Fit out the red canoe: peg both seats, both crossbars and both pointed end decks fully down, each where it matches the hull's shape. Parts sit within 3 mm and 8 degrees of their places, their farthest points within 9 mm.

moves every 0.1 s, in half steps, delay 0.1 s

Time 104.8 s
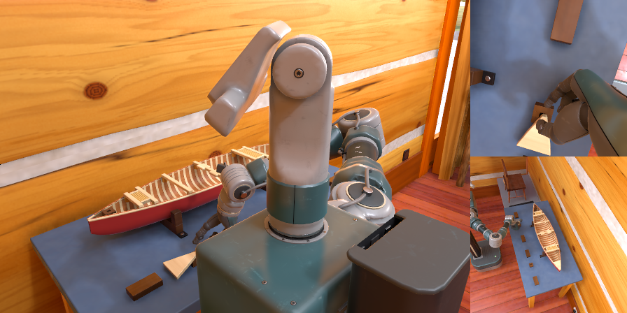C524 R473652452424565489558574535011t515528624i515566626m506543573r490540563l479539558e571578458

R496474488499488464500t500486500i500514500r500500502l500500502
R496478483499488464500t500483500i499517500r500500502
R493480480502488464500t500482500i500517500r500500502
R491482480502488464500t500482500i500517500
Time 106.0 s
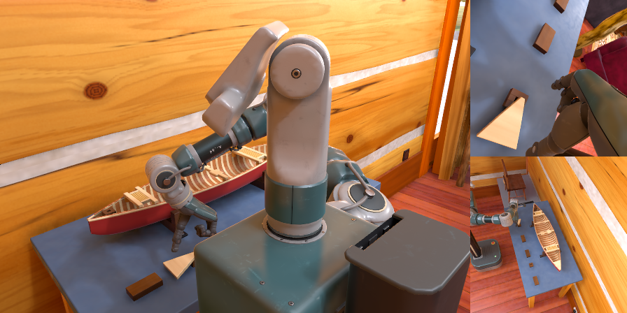C524 R470645440497598480582514556071t515488623i515605624m506544574r490540566l479539560e524563455

R486502476504488463500
R484506477504488463500
R485506479503490469500e426506467
R487508485503492476500e436494464
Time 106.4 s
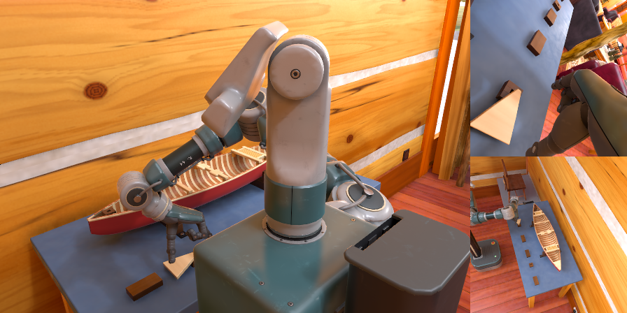C524 R468646436523596483578492563071t515488623i515605624m506544574r490540566l479539560e507564449

R493506490502494486500e459490473
R498502494501498494500e482498488
hold
R500498497500500500500
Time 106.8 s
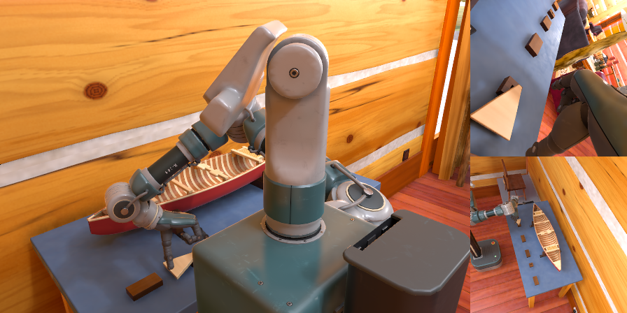C524 R468646435530594484576486564071t515488623i515605624m506544574r490540566l479539560e502563446

hold
hold
hold
hold
hold
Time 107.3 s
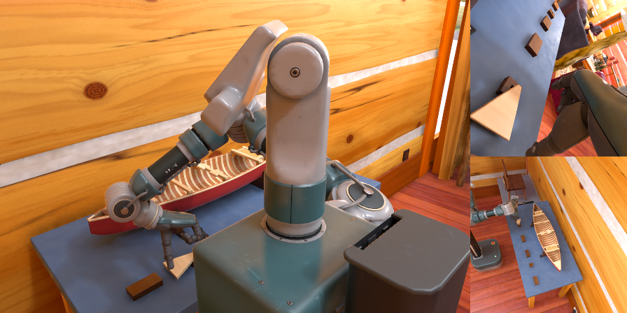C524 R468646435530594484575486564071t515488623i515605624m506544574r490540566l479539560e502563446

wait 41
R484508516503502500500
R471518532504502499500
R466530538504504499500
R470536531
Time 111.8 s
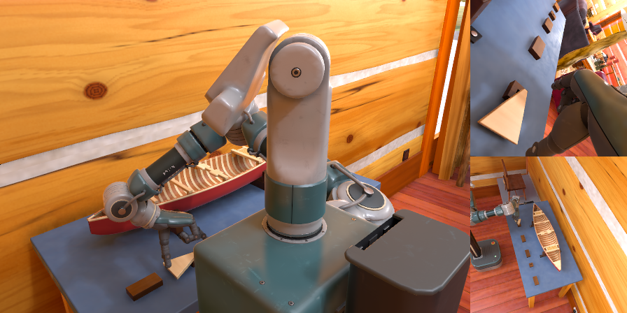C524 R464649440530594485576485563071t515488623i515605624m506544574r490540566l479539560e498567445

R483536517503502500500
R495530503t500509502i500498501
R500526500t500511502i500496502
R500524497i500496501
